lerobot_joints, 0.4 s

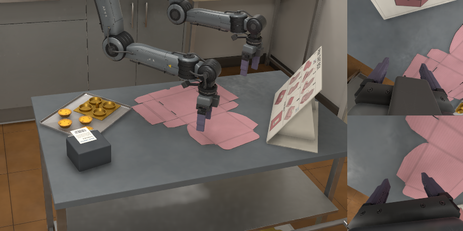R joints 8 -1 -4 85 -1 -93 -4, 479 -211 82, 0 0 -100, -18 98 0, 85. L joints 9 0 -1 90 1 -99 -9, 484 239 124, 0 0 -100, -17 -99 0, 85. Torso joints 593. Base. Camera 1052 -1631 1006, -38 77 -51, 88 47 6
{"right_j1.pos": 8.1, "right_j2.pos": -0.6, "right_j3.pos": -4.3, "right_j4.pos": 84.7, "right_j5.pos": -1.4, "right_j6.pos": -92.7, "right_j7.pos": -4.4, "right_grip.pos": 90, "left_j1.pos": 8.9, "left_j2.pos": 0.1, "left_j3.pos": -1.4, "left_j4.pos": 90.3, "left_j5.pos": 0.9, "left_j6.pos": -99.2, "left_j7.pos": -9.2, "left_grip.pos": 90, "t1.pos": 593.2, "forward.pos": 0.0, "left.pos": 0.0, "turn_left.pos": 0.0}

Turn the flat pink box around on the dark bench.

{"right_j1.pos": 3.4, "right_j2.pos": -0.7, "right_j3.pos": -3.6, "right_j4.pos": 89.8, "right_j5.pos": -9.4, "right_j6.pos": -93.3, "right_j7.pos": -14.6, "right_grip.pos": 22, "left_j1.pos": 10.0, "left_j2.pos": -1.1, "left_j3.pos": -3.0, "left_j4.pos": 87.7, "left_j5.pos": -5.7, "left_j6.pos": -97.8, "left_j7.pos": -17.8, "left_grip.pos": 24, "t1.pos": 593.2, "forward.pos": 0.1, "left.pos": 0.0, "turn_left.pos": 0.0}
